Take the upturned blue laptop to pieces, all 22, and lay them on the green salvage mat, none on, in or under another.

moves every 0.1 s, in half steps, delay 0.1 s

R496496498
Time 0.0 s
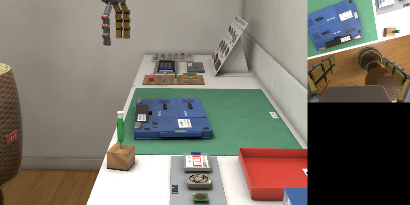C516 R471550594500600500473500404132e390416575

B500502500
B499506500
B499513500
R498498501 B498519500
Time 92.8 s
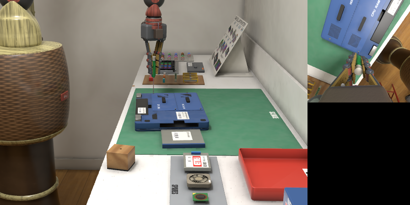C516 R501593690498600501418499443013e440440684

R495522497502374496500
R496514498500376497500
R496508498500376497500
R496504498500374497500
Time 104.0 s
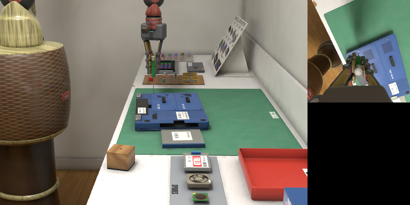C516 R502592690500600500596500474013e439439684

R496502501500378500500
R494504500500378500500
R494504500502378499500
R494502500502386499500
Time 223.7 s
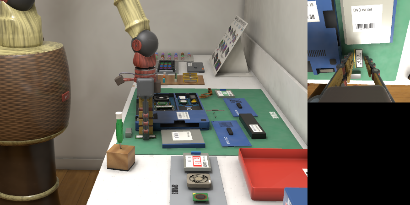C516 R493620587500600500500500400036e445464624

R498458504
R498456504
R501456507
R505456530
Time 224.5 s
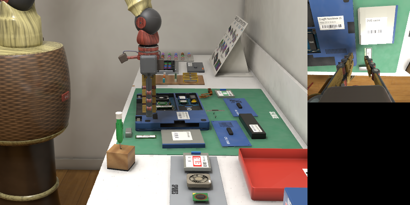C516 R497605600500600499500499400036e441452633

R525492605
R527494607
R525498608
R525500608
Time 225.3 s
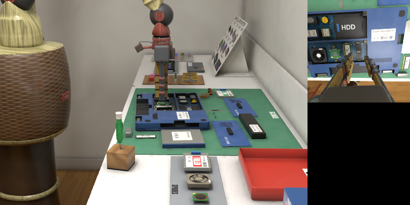C516 R508605644500600499500499400036e448449658

R510520545
R504512520
hold
hold
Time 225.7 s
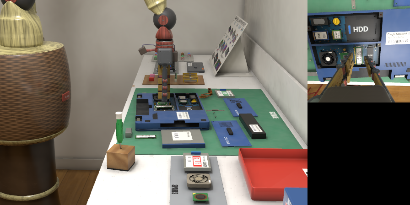C516 R511609652500600500501500400036e452452663

hold
R497512500
R498528501
R497532500
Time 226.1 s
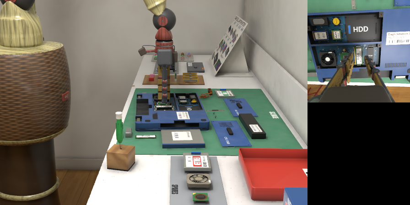C516 R510611652500600500501500400036e452453663

R499524498
R499512498
R497504500
hold
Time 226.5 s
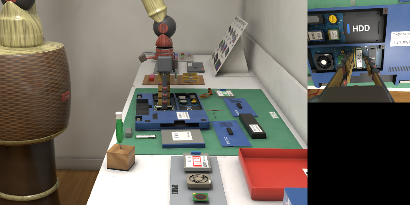C516 R511616653500600500501500400036e455457663

hold
R499498498500500500484
Re513500497
hold
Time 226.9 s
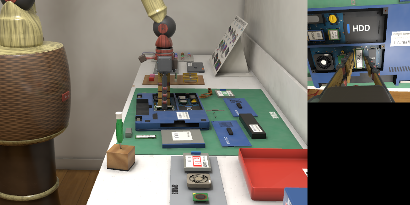C516 R510616653500600500501500400036e455457663

hold
hold
hold
hold
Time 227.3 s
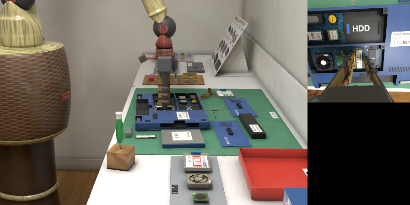C516 R511616652500600500501500400030e456457662

hold
hold
hold
hold
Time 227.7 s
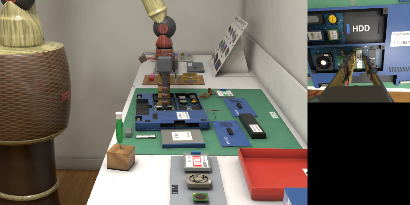C516 R511616652500600500501500400029e456457662

R497492500
R497486500
R497478500
R497472500
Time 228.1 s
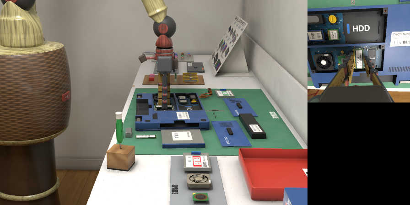C516 R511615653500600500501500400029e456457663

R496486498
hold
hold
hold
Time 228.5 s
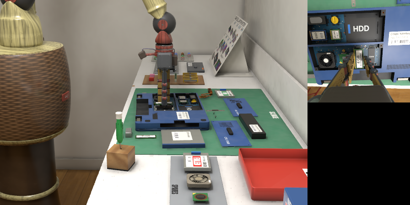C516 R510613653500600500501500400029e454455663

R497486500
R495476504
R492466528
R488466556
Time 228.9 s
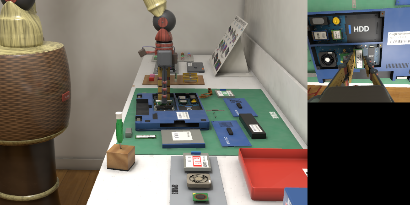C516 R510610653500600500501500400029e453453663

R481472585
R480480605
R478488618
R476494622
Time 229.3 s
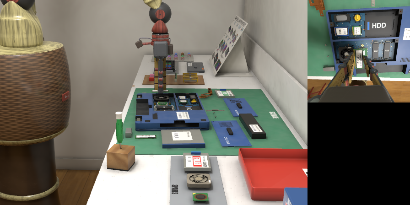C516 R507605673500600499501499400029e449448673

R475498623
R475502623503502500500
R475508617
R477516610
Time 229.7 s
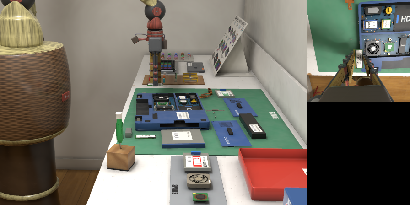C516 R502606699500600499500499400029e447447688

R482526592
R485534571
R490544538
R496546511502500499500
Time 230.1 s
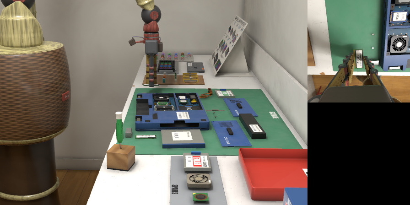C516 R499612717500600499500499400029e448451700

R499540498
R497528497502500499510
R499516498502500499507
R499506498
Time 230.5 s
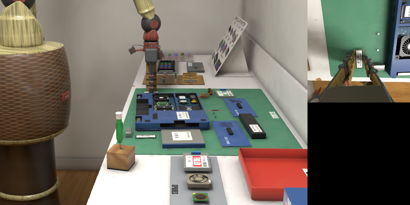C516 R499620717500600500500500400029e452457702

hold
hold
hold
hold
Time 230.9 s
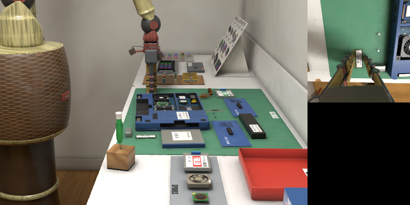C516 R499621717500600500500500400035e452458702

hold
hold
R497488500
R496478498
R499464498
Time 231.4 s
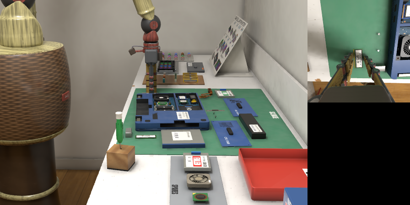C516 R499620717500600500500500400036e452458702

R499458498
R499454498
R498456494500500500527
R506454468
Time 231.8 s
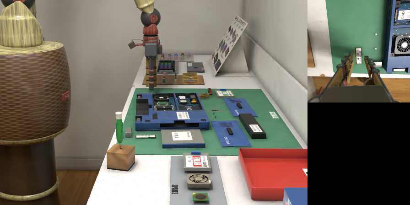C516 R499613717501600500500500400036e448452701

R517452437
R525464407
R530480389
R532500382
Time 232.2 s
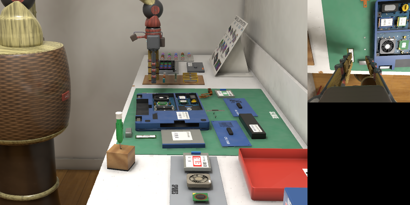C516 R503604706501600501500501400046e446446693

R530512389
R520524416
R512526447
R503518476497498500500
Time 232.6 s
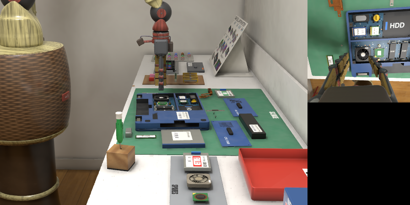C516 R509606684500600501500501400063e450449680

hold
hold
hold
R497512497
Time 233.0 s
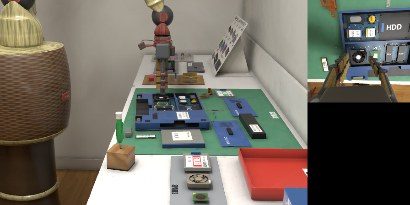C516 R510609681500600500501500400063e452451679

R497524497
R499528498
R500520500
R497512500
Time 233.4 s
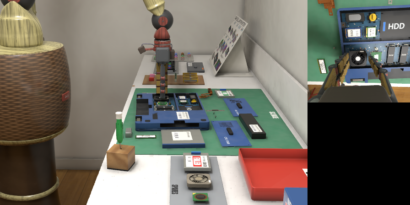C516 R510613680500600500501500400063e454454679

R496504498
R499498498
hold
hold
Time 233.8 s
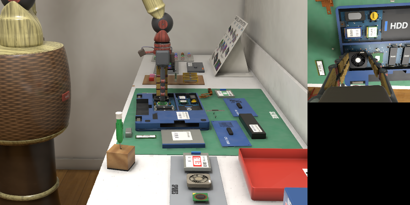C516 R510616681500600500501500400063e455456679

R497496500500500500493
R498496501500500500485
hold
hold
R497498500
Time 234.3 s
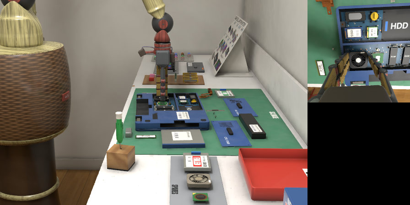C516 R510616681500600500501500400063e455456679

hold
hold
hold
hold
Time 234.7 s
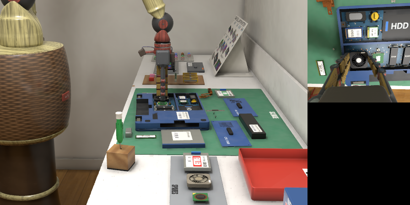C516 R510616681500600500501500400057e456456679

hold
hold
hold
R497494497
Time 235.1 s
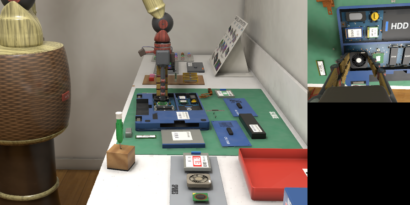C516 R510616681500600500501500400057e455456679

R496490495
R496480495
R497474497
R497482500
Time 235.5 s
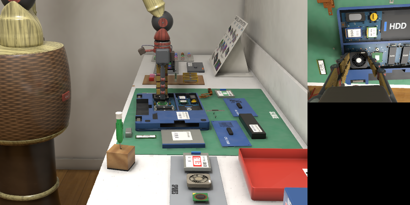C516 R510613681500600500501500400057e455454679

hold
hold
hold
R497484497
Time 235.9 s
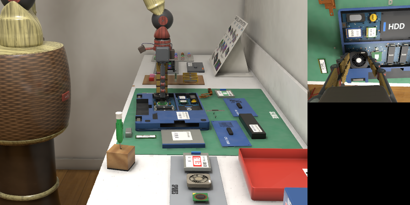C516 R510612681500600500501500400057e454453679

R498470501
R503460519
R510460542
R518468566
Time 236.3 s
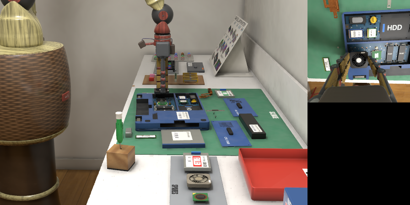C516 R510607683500600500501500400057e452450680

R526478581
R526492591
R529498594502502499500
R528506593
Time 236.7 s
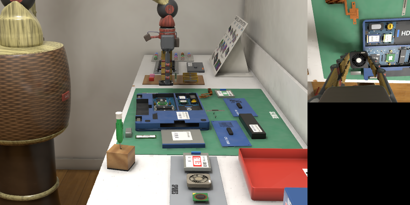C516 R516604701500600499500499400057e452450689

R525512587
R518526569
R514534549
R505544524
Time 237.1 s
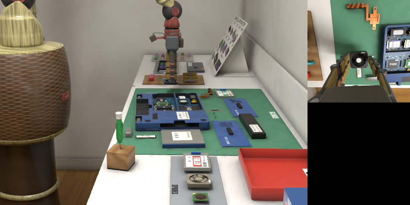C516 R521608718500600499500499400057e455456699

R501544504
R497538497
R497526497502500499510
R497516500500500500507
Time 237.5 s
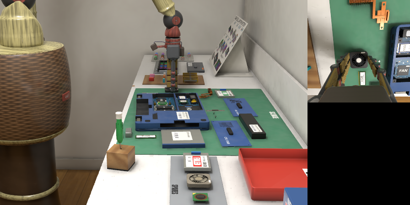C516 R522617720500600500500500400057e459463702

R497506500
hold
hold
hold
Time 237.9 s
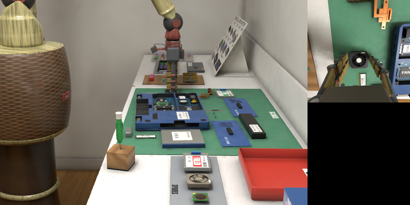C516 R522619720500600500500500400066e460465702

hold
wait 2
R499484498
R499468498
R499452498
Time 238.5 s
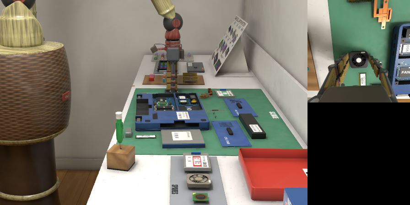C516 R522619720500600500500500400064e460465702

R495444494500500500477
R491442471501498507500
R484448442502498514500
R480460416503496521500
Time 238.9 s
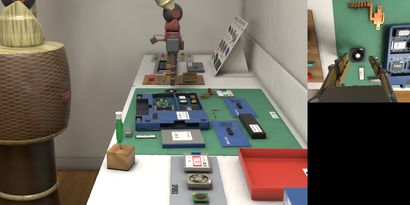C516 R521608718499600500500500400064e457458700

R474474400503496524500
R472484392503496524500
R471490387503496524500
R471496387503494524500
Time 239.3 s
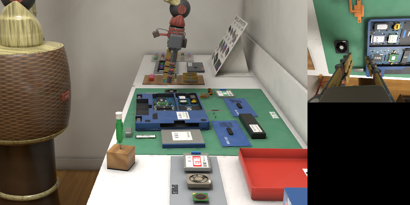C516 R517603699483599502503503400041e458455688

R471500387500494524500
R472506395500496524500
R474512403500496521500
R480520425499496517500
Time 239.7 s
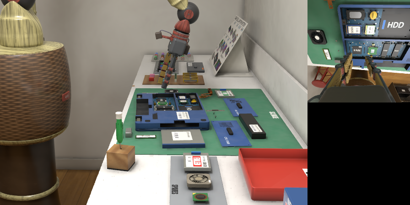C516 R511603676467594503506505400041e463459675

R484524451498496513500
R490516477498498507500
hold
hold
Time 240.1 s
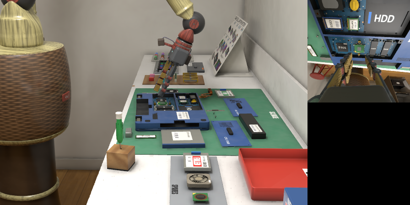C516 R508608665458591503507506400041e467466669

hold
R497514497
R497532497
R497538497
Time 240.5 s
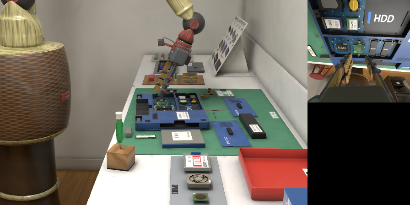C516 R508608665458591502507506400041e467466669

R499528498
R496516498
R496506498
hold
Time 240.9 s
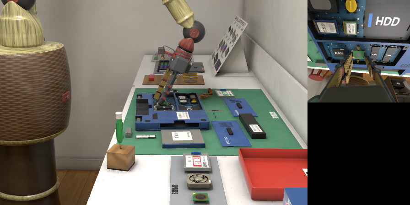C516 R508615664457590502507506400041e469471669

hold
hold
R499498498500500500486
hold
hold
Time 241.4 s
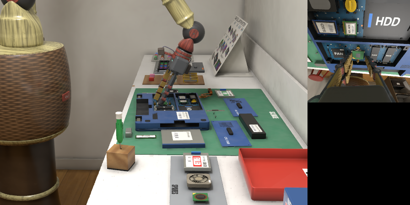C516 R508616664458591502507506400041e470472669

R497496500
hold
hold
hold
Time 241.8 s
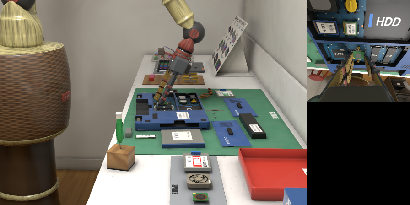C516 R508616665458591502507506400035e470472669

hold
R497496497500500500491
hold
R497494497
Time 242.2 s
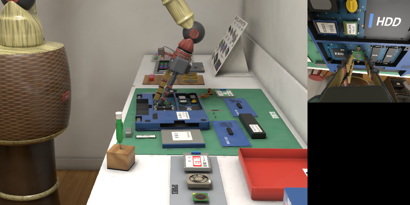C516 R508616665458591502507506400033e470472669

R496490495
R496484495
R497480497
R499482498
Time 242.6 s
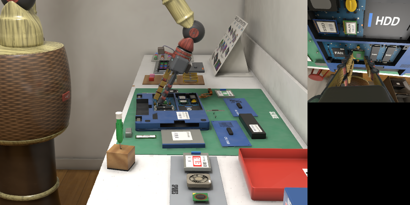C516 R508615664458591502507506400033e469471669

R497488500
hold
hold
hold
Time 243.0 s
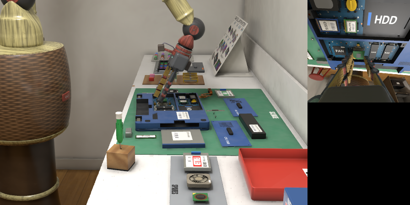C516 R508613664457590502507506400033e468469669

R499492498
R497484500
R497478500
R502474499
R524468500502500496500
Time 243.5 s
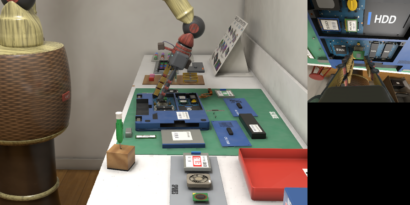C516 R508610664458591502507506400033e468468669

R551464504501500492500
R577470507499500490500
R597480508501502489500
R609492509501502489500
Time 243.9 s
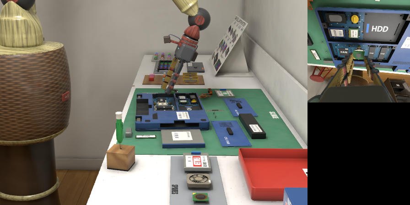C516 R518604665462592502507505400033e468467670

R614500509501500486500
R611508509501500486500
R603514509501502486500
R582528506501502486500
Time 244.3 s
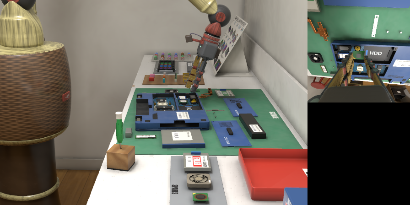C516 R542605667469595503507505400033e476478671

R559538504501500489500
R531546502501500492500
R508546501
R496540498
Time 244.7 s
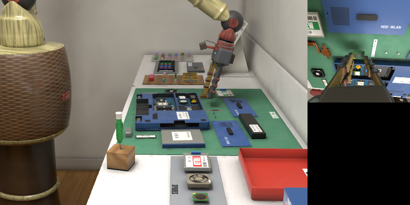C516 R555612669475597504507505400033e481491671

R496528498499500498510
R496516498500500500508
R497508500
hold
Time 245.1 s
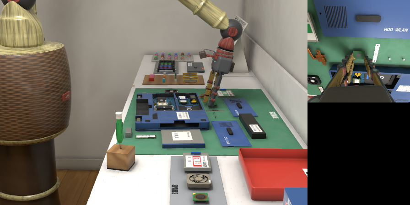C516 R555619669476597503507505400033e482496671

hold
hold
hold
hold
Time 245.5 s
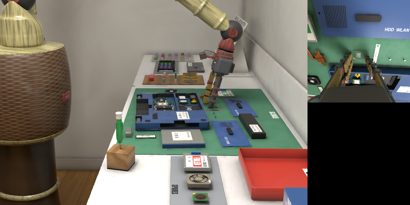C516 R556620668475597504507505400041e482497671

hold
R496486498
R496476498
R497464500
R496460498
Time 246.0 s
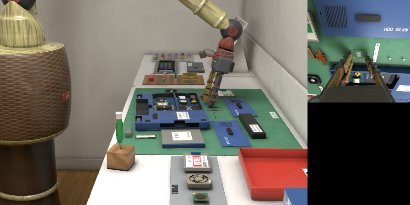C516 R556618668476597503507505400041e482495671

R496456498
R493456498500500497473
R476458500499502490500
R452460500497506481500
